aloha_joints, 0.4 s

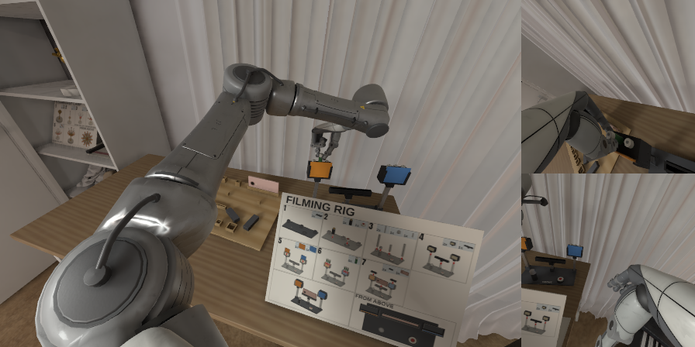R joints 69 57 -33 93 -101 83 -141, 649 -147 320, -10 28 -95, 98 21 -4, 104, tips 9 -10 133, 25 112 135, 7 113 135, -11 113 131. L joints 101 56 -100 84 84 -105 126, 721 381 249, -11 3 -99, -8 -100 -3, 2, tips 16 -36 134, 17 -62 136, 7 -48 70, -11 -46 62. Torso joints 667. Base. Head 46 33. Camera 123 69 586, 58 61 -55, 72 -69 0
[1.759, 0.976, -1.739, 1.459, 1.467, -1.826, 2.197, 0.02, 0.016, -0.036, 0.134, 0.017, -0.062, 0.136, 0.007, -0.048, 0.070, -0.011, -0.046, 0.062, 1.208, 0.997, -0.573, 1.631, -1.759, 1.447, -2.454, 1.00, 0.009, -0.010, 0.133, 0.025, 0.112, 0.135, 0.007, 0.113, 0.135, -0.011, 0.113, 0.131, 0.667, 0.000, 0.000, 0.000, 0.809, 0.572]

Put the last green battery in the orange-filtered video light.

[1.744, 0.974, -1.739, 1.465, 1.460, -1.815, 2.208, 0.00, 0.015, -0.043, 0.132, 0.018, -0.055, 0.134, 0.007, -0.048, 0.070, -0.011, -0.046, 0.062, 1.208, 0.997, -0.573, 1.631, -1.759, 1.447, -2.454, 1.00, 0.009, -0.010, 0.133, 0.025, 0.112, 0.135, 0.007, 0.113, 0.135, -0.011, 0.113, 0.131, 0.667, 0.000, 0.000, 0.000, 0.809, 0.572]
